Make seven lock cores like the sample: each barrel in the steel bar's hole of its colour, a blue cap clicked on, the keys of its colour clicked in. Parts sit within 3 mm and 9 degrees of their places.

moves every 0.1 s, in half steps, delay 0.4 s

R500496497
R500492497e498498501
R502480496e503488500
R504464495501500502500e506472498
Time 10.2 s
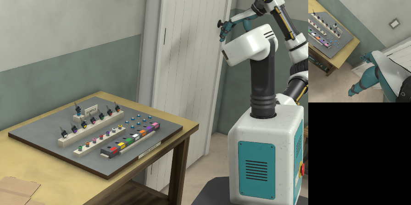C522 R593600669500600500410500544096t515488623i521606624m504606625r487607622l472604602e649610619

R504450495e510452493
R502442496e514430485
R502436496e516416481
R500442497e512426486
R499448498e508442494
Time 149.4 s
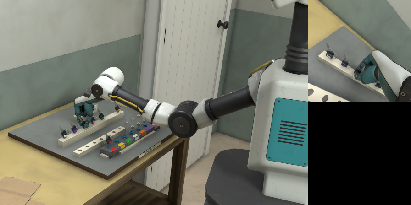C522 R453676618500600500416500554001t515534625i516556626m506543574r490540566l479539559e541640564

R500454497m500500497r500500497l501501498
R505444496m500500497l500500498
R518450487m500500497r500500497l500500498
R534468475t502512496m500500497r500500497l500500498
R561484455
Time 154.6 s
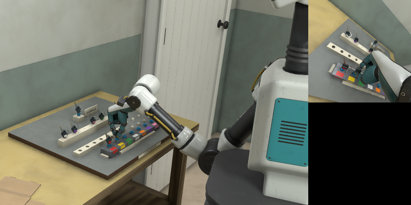C522 R485672595500600500422500562000t514536624i516556626m507545563r490543556l478542551e566664550

Rm500500501
hold
hold
hold
hold
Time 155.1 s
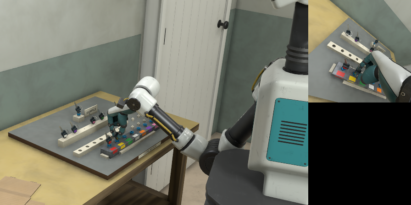C522 R485674595500600500422500562000t514536625i516556625m507545564r490543557l478542552e566665549

R502498499
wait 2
Rt501507498i501494498
Rt500503499i500498499
Rt500499500i500501500
Rt500497500i500503500
Rt500495500i499504500
Rt501491500i499509500m500498503r500498503l501498502
Rt501494500i499507500m500500504r500499504l500499503
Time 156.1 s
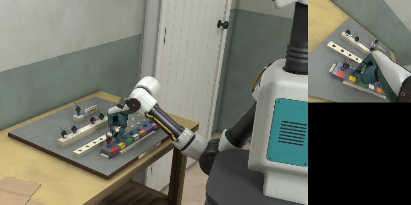C522 R485674596500600500422500562002t514535625i516558626m507545564r490543557l478542552e566665549

Rm500500505r500500504l500500504
Rm500500503r500500504l500500503
Rr500500502l500500503
Rm499500502r500500502
R500490497r500500502
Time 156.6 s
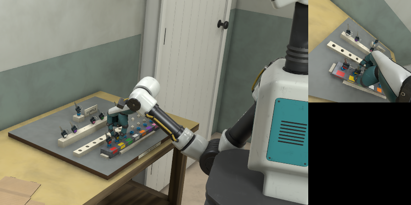C522 R485674596500600500422500562013t514527624i515566625m507544569r490542561l478541556e566665549

R500478497m500500502
R500458497m500500502r500499501l501499501
R502444499m500500502r500498501l501499502
R500442503m500500502r500499501l501499501
R496450511
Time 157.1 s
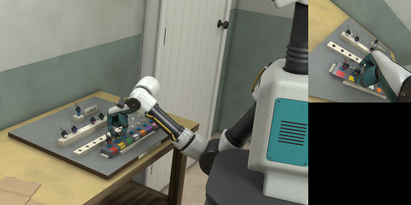C522 R485673596500600500422500562014t514527624i515567625m506544571r490542565l478540558e566664550

R486466535500498500500
R477482559500496500500
R469494583500494500500
R463496595500494500500
R462496600501494502500
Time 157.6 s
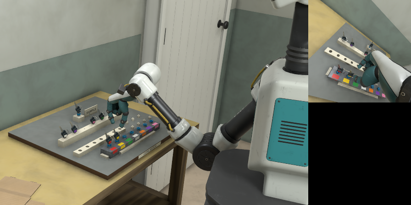C522 R484661599500600500421500562014t514527624i515567625m506543574r490540566l479539559e560660555

R461496598501494502500
R462496597501494502500
R463496595501494502500
R470504577501494502500
R479516553
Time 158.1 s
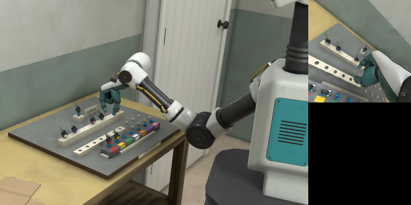C522 R474661622501600500418501557014t514527624i515567625m506543574r490540566l479539559e555648572

R490532527
R497546510
R500550497
R502548496
R502536496501498502500
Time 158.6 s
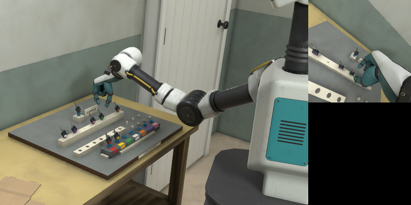C522 R467665640501600499416501554014t514527624i515567625m506543574r490540566l479539559e548636579

R500522497
hold
hold
hold
hold
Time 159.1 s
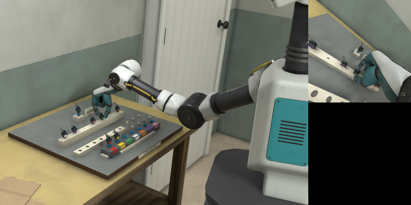C522 R467676640500600500416500554014t514527624i515567625m506543574r490540566l479539559e550639578

hold
hold
R503494498
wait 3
R500498497t500506500i500495500
hold
Rt500505500i500495500
Rt500505500i500494500
Rt500505500
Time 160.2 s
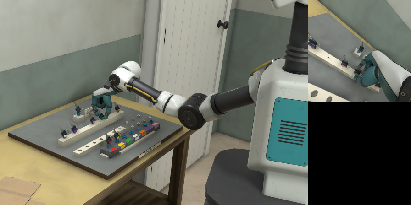C522 R467676640500600500416500554012t515528625i515565626m506543574r490540566l479539559e550639578

Rt501505500i501494500
Rt501500500i501494500
Rt500503499i500497499
Rt501508497i501494497m500500499r500500499l500500499
Rt501513496i502491496m500500497r500500497l500500497
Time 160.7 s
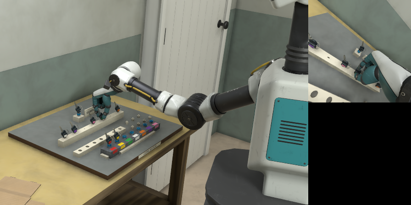C522 R467676640500600500416500554001t515535625i516557626m506543574r490540566l479539559e550639578

R503488498t501514496i502489496
R502476499m500500497r500500497l501500497
R502458499m500500497r500500497
R502446496i502488496m500500497l501501498
R510448490500502500500m500500497r500500497l500500498
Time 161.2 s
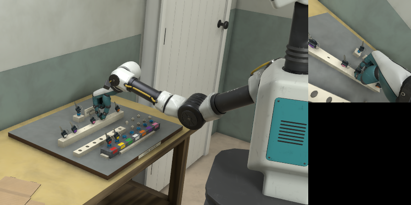C522 R467676640500600500416500554000t515536624i516556625m506543572r490540564l479539557e550639578

R523462481
R543480461500504500500m500500497r499501497l500500498
R556492438500506500500
R553496414499506498500m500500497l500501498
R541496400499508498500
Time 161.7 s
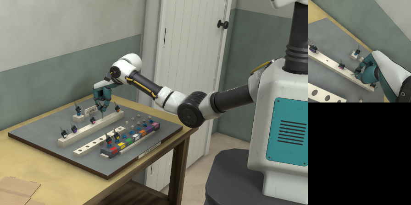C522 R468667639500600500416500554000t514537624i517556626m506544567r491540560l479540554e551639579

R536498394499508498500t502512496m500501498r500501499l500501499
R540498399499508498500
R548498417499506498500
R554498438499504498500r500501499l500501500
R540502463
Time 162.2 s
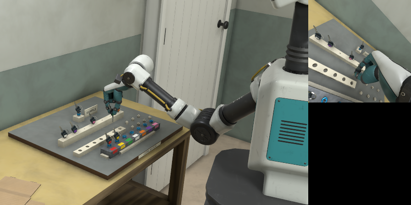C522 R480665621500600500419499559000t514537624i517556626m506544564r490541557l478541552e563654570

R520506483500502500500
R505506494
R499504496499500498500
R499502496
R500502497t503511496r500501500
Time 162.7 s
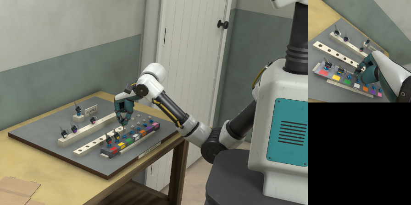C522 R491666605500600500422500562000t514537624i517556626m506545563r490542556l478542551e570662563

R502502499
R502502499
R500504497
R500506497
hold
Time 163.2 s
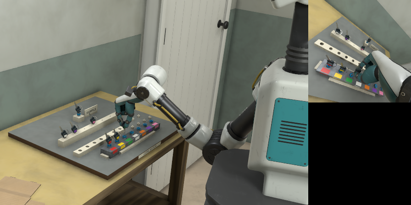C522 R491668605500600500422501562000t515536624i517556626m506545563r490543556l478542551e571662562

hold
hold
R505504496t503514495i502486494
R506512495t503521492i503479490
R505516496t504523491i504478490
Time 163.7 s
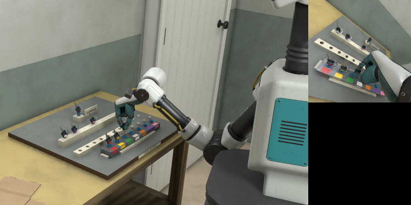C522 R491669605500600500422500562000t515536624i517556626m506545563r490543556l478542551e571663562

R502516496
R502516496
R502514496
R502512499
R502516499
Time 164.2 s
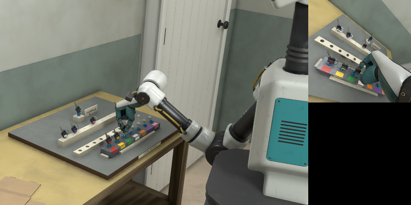C522 R491673605500600500422500562000t515536624i516555625m506545563r490543556l478542551e573664561

R502520499
R503522498
R503522498
Rt502523491
hold
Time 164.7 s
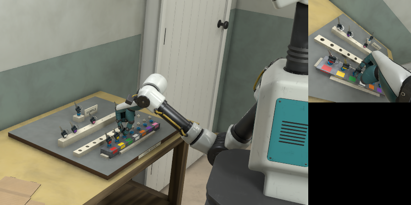C522 R491674605499600500422499562000t515537624i516555625m506545563r490543556l478542551e574664561

hold
R502508496t502518493i503482492
R502494496t502515495i503485494
R500488497t501513496i502487495
R502482499t501512496i502489496
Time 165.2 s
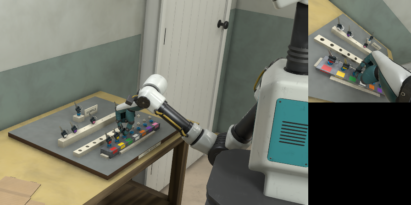C522 R491674605499600500422499562000t515537624i516555625m507545563r490543556l478542551e574664561

Rt501511497i502490497
R502488496t501510497i501491497
hold
Rt501509497i501491497
hold
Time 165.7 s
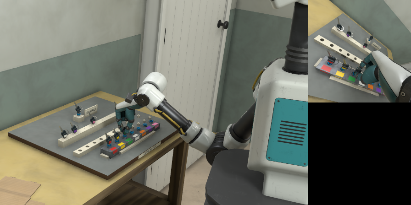C522 R491672605500600500422500562000t515536624i516556626m507545563r490543556l478542551e573664561

Ri501492497
Rm500500501
R500504497t501508498
R500510497
Rr500499501
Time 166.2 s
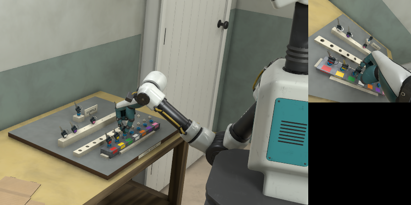C522 R491672605500600500422500562000t515536624i516556626m507545563r490543556l478542551e573664561

R503500498
Rl501499501
Rm500500501
R500498497
Rt501504499i501496499
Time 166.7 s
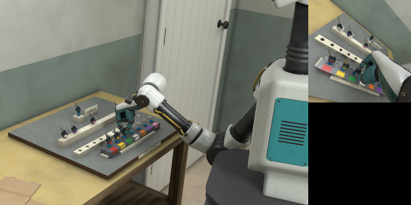C522 R491674605500600500422500562000t515536625i516556625m507545563r490542557l478542551e574664561

Rt500499500i500500501m500500499l500501500
Rt500498500i500502500
Rt500496500i499504499
Rt500492500i499509499m500500502r500500502l500499501
Rm500499505r500500503l500498503
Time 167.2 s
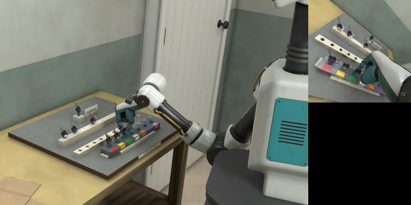C522 R491674605500600500422500562001t515535625i516557626m507545564r490542557l478541552e574664561

Rt500496500m500499504r500499504l500499503
Rm500498505r500500504l501499505
R502490499m500498504
R502482499m500499504r500500502l501499503
R500464497r500500502
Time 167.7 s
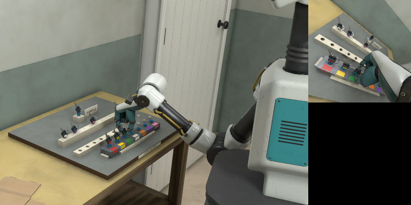C522 R491674605500600500422501562013t514527625i515566625m507544567r490542560l478540555e574664561

R500446497l500500501
R496438498m500501501r500499501l500500501
R489446496
R467462492500498500500m499501501r500499501
R436480488500496500500m499501501
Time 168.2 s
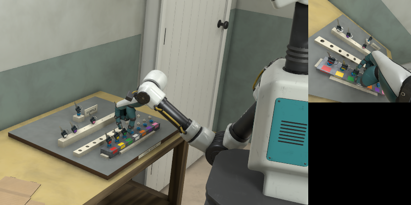C522 R491667605500600500422500562013t515527625i515567625m507542572r490542565l479539559e571663562

R408490483500494500500m500501501
R396496480502494499500
R392496478503494500500
R389496478501494502500
R390496479501494502500
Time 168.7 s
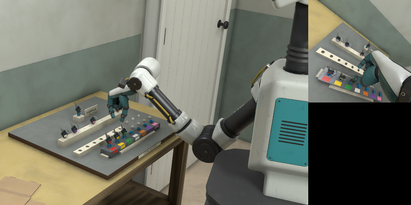C522 R479661603500600499420501560014t515527625i515567625m506543574r490541566l479539560e557657558

R391496481501494502500
R401502481501494502500
R419510485502496503500
R447524489
R476538495
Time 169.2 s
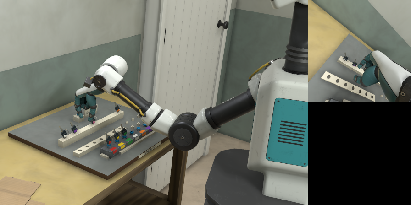C522 R449661598501600500417501555014t515527625i515567625m507543574r490541566l479539560e537641552

R495550496500500503500
R502554499
R503546498
R503530498
R500514497
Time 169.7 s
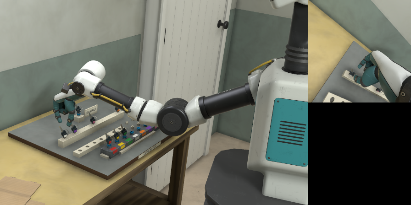C522 R439670596500600500416500554014t515527625i515567625m507543574r490541566l479539560e531634550

hold
hold
hold
R503496498t500506500i500495500
R504498499
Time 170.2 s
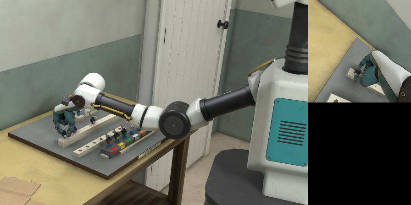C522 R439676596500600500416500554014t515527625i515567625m507543574r490541566l479539560e532635550

Rt500506500i500495500
R502498499t500506500i500495500
Rt500505500i500495500
Rt501501500i501495500
Ri501495500
Ri501494500
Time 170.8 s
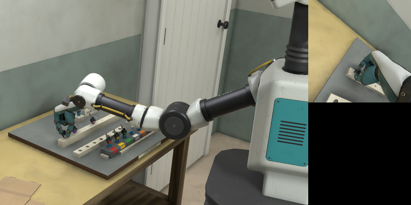C522 R439676596500600500416500554005t515533625i515562625m507544574r490541566l479539560e533636550

Rt500507498i500496498
R502496496t501512497i501493497m500500498r500500498l500500498
R502488496t501516495i502490495m500500497r500500497
R500476497m500500497l501500497
R500458497t501513496i502489496m500500497r500500497
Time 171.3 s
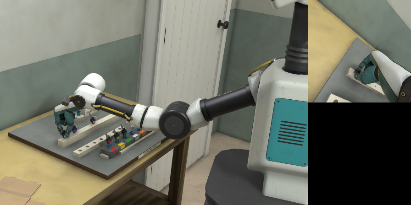C522 R439676596500600500416500554001t515534625i516556626m507544574r490541566l479539560e532635550

R503446498m500500497r500500497l501501497
R511448492m500500497
R524462489502498499500t502511496m500500497r500500497l500500498
R552482486m500500497l500500498
R580492493500498500500m500500497r499501497l500500498
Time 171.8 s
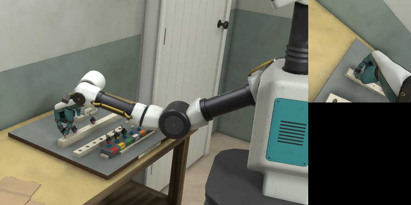C522 R439670596500600500416500554000t515537624i516557626m507544569r490541561l479539556e532635550

R597498513499498498500
R598496535499498498500i502488496m500501498l500501499
R595496554499498498500
R591498562500496500500m500501498r500501499l500501499
R589496563
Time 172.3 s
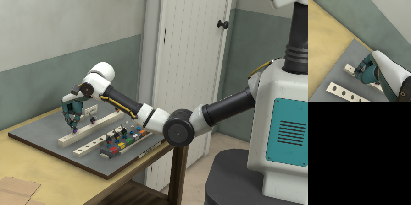C522 R451665595499600500415499553000t515537624i516557626m507544565r490541558l479540553e541646550

R588496559499498498500
R594496553499498498500
R597496540
R591496515500496500500
R575496494
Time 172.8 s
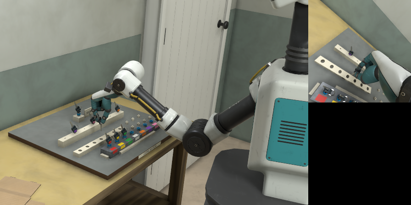C522 R476665611500600500414500551000t515537624i517557626m507545563r490542556l478541551e559655565

R548500484
R522504489
R505506494
R500504497
R499504498
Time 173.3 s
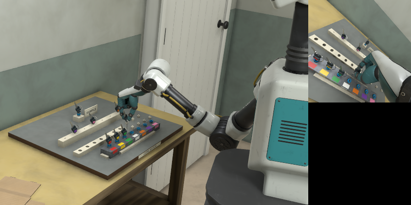C522 R495665615500600500413500549000t515537624i517557626m507545562r490542556l478541551e582657579

R502502499
R502502499t503511497i501488495r500501499
R502502499
R500504497
R500506497
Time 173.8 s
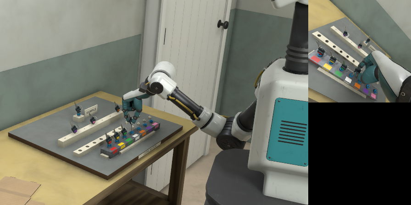C522 R497667614500600500413500549000t515537624i517557626m507545562r490542556l478541551e584658578

hold
hold
hold
hold
R503504498500508500500t503519493i503483493m500500501r500500501
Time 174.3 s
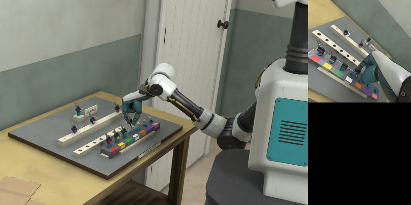C522 R497669615500600500413500549000t516536625i516556625m507545562r490543556l478541551e584658578

R505510496500518500500t503523491i504479491
R505516496500522500500
R502516496502520499500t503523491i504478490r500501499l500501500
R500516497502514499500m500500499
R500514497
R502512499
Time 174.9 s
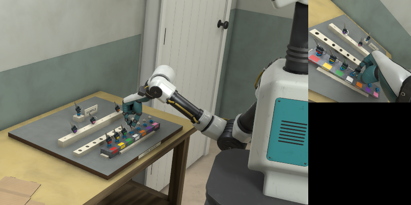C522 R497671614500600499418500557000t516537624i516556625m507545563r490543556l478541551e583660575

R503516498
R502520496
R502524496
hold
Rt502523490
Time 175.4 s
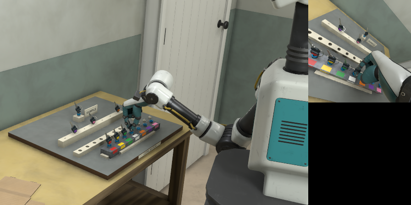C522 R497674615500600501422499562000t516537624i517556625m507545562r490544556l478542551e583662572

hold
hold
R502506496
R502494496t502518493i502482492
R500488497t501515495i501485494
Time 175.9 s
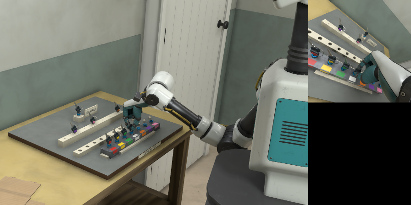C522 R497674615499600501422499562000t515538624i517556625m507545562r490544556l478542551e583662572

R500482497t501513496i501487495
R502482496t502512496i502489496
R502488496t502511497i502490497
Rt502510497i501491497
hold
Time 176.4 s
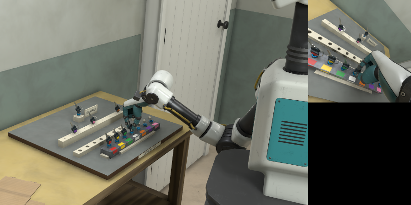C522 R497673615501600500422500562000t514537624i516557625m507545562r490544556l478542551e582661572

Rt501509497i501491497
hold
Rt501508497i501492497m500500501r499499500
R500504497r500499501
R500510497
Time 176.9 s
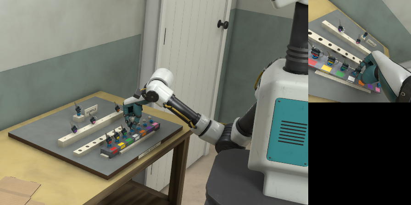C522 R497672615500600500422500562000t514537624i516557626m507545562r490544556l478542551e582661573

hold
Rl501499501
Rm500500501
Ri501493498
hold
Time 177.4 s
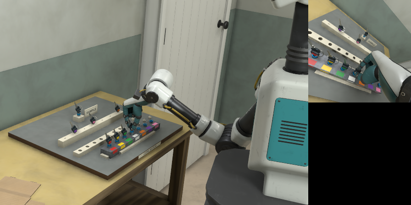C522 R497674615500600500422500562000t514537624i516557625m507545563r490543557l478542551e582662572

Rt500504499i500496499
Rt500499500i500499500m500500499
Rt500497500i500502500
Rt500496500i499504500
Rt500492500i499508500m500500502r500499502l500499502
Rt501493500m500499506r500497503
